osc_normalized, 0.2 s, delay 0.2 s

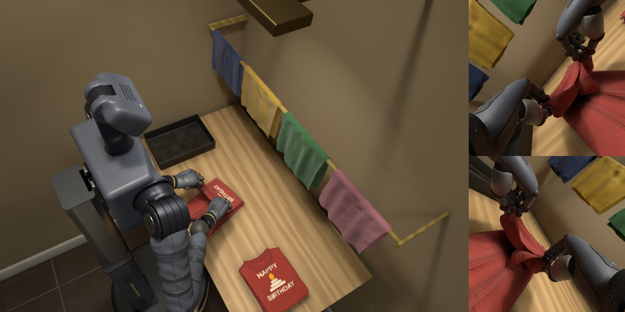R 348 -77 908, 46 10 -88, 71 56 43, 0, tips 17 44 122, 21 58 125, 4 57 125, -13 53 122, -28 55 109. L 320 75 909, 46 9 -88, -86 27 -43, 0, tips 16 -44 122, 21 -57 125, 4 -56 124, -13 -52 122, -28 -54 109. Base. Camera -44 -658 2248, 36 47 -81, 83 -56 4

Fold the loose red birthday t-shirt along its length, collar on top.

[-0.098, -0.018, -0.082, 0.021, -0.051, 0.003, 1.00, 0.000, 0.000, 0.000, 0.000, 0.000, 0.000, 0.000, 0.000, 0.000, 0.000, 0.000, 0.000, 0.000, 0.000, 0.000, -0.099, -0.019, -0.092, 0.022, -0.037, -0.001, 1.00, 0.000, 0.000, 0.000, 0.000, 0.000, 0.000, 0.000, 0.000, 0.000, 0.000, 0.000, 0.000, 0.000, 0.000, 0.000, 0.000, 0.000, 0.000]
